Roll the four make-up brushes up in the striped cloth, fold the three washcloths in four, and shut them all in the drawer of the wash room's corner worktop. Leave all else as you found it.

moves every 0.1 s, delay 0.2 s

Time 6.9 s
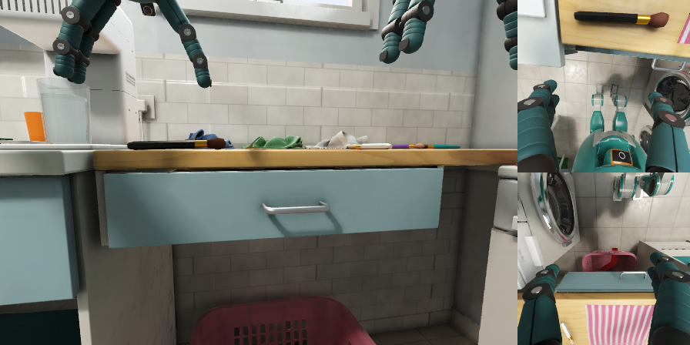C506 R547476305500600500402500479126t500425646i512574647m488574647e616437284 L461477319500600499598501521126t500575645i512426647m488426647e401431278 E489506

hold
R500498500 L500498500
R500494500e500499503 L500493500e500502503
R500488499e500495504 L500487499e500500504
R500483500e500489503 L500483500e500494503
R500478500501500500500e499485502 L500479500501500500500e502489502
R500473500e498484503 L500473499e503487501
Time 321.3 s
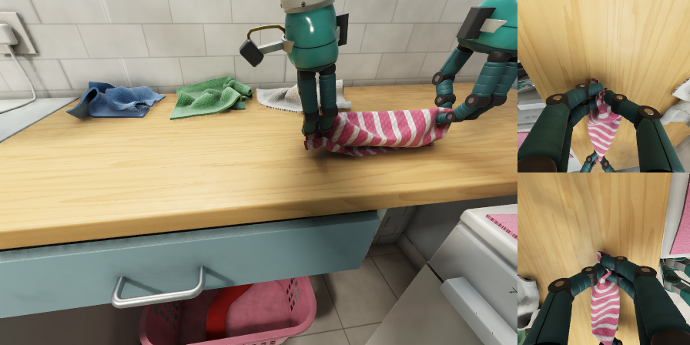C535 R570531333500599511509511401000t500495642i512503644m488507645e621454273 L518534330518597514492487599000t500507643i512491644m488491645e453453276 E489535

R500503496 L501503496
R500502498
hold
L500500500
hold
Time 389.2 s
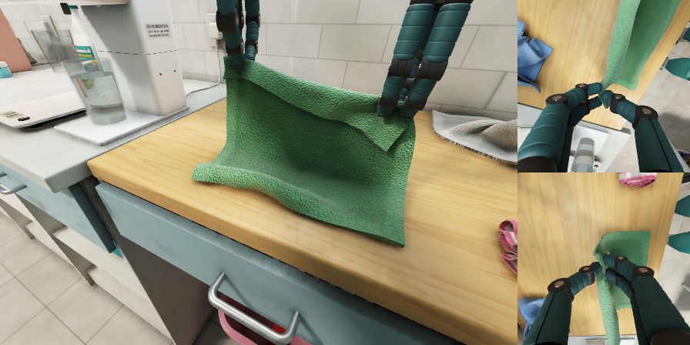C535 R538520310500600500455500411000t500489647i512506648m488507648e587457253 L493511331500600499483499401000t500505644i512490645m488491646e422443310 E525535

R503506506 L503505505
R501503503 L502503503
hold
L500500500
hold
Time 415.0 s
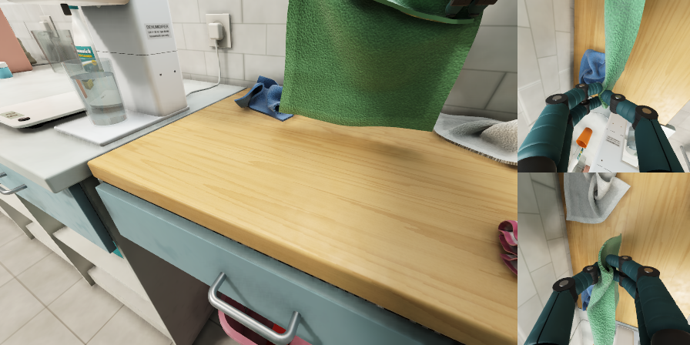C535 R562496333513595528463531412001t500493647i512511647m488512647e587447250 L516482354501594534470532410000t500505644i512490645m488491646e447433307 E525535

hold
hold
hold
R499501498 L500501498
R498502496 L498502496
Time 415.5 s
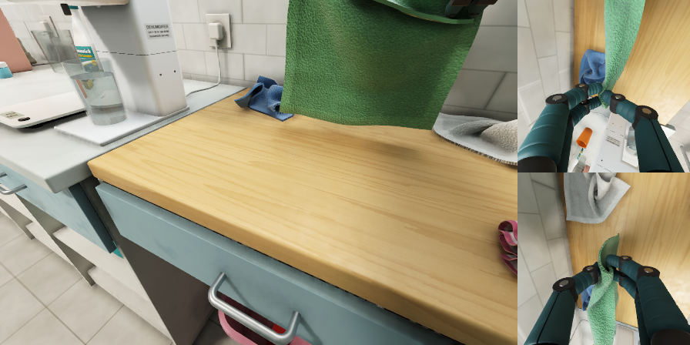C535 R562496333513595528463531412001t500493647i512511647m488512647e587447250 L516482354501594534470532410000t500505644i512490645m488491646e447433307 E525535

R497505493 L496504493
R495507489 L495507489e490497500
R493509486e509498494 L494509486e488497500
R493510485 L493510484e487499500
R492510484 L492511483e487500500
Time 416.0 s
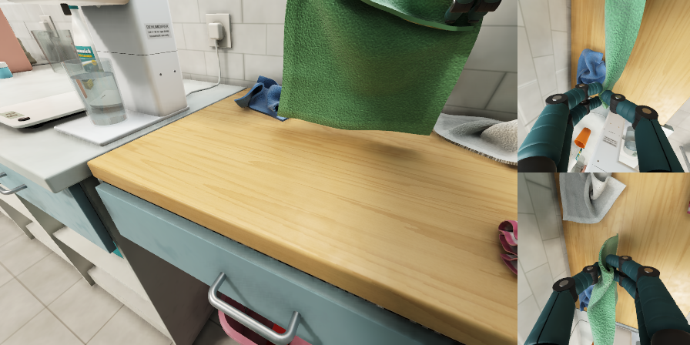C535 R560498330513595528464531412001t500493647i512511647m488512647e590447249 L515484351501594534470532410000t500505644i512490645m488491646e444432307 E525535

R493513484 L492513484e488501500
R493514484 L493515484499500500500
R493514484 L493514484
R492516484499500501500 L492515484498500501500
R492516484 L492515484
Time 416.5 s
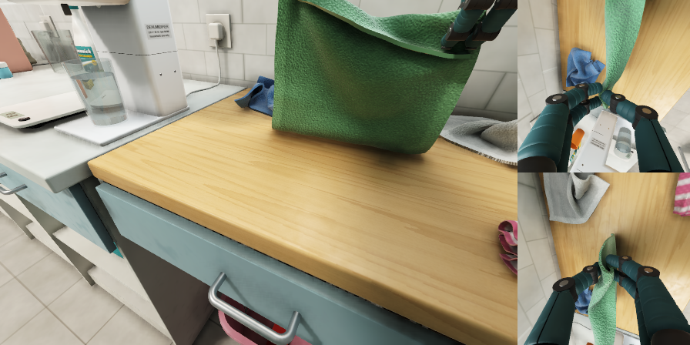C535 R556504321513595528464531412001t500493647i512511647m488512647e594448245 L511490342501594534470532410000t500505644i512490645m488491646e437432307 E525535

R493516484499500500500 L492516483
R493517485498500500500 L493517483499500500500
R492516485 L493517484
R492517485499500501500 L492518484498500501500
R493517486 L492518484
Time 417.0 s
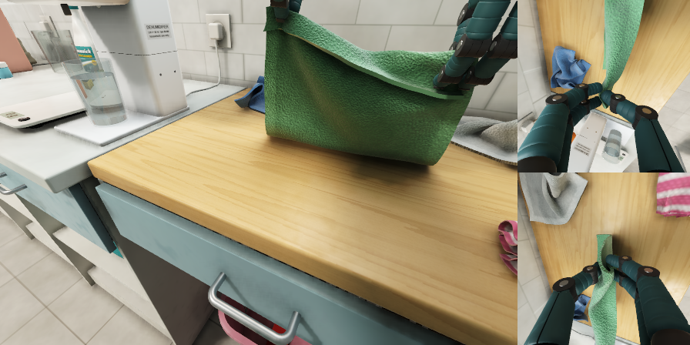C535 R552513312512596526463529412001t500493647i512511647m488512647e597451244 L507499333500595532469530410000t500505644i512490645m488491646e433434308 E525535

R494516486499500501500 L493518484498500501500
R494516487498500501500 L493518484
R494517487 L492519483498500501500
R493517487498500501500 L492519483498499501500e498503501
R493517487498500501500 L493519484498499501500
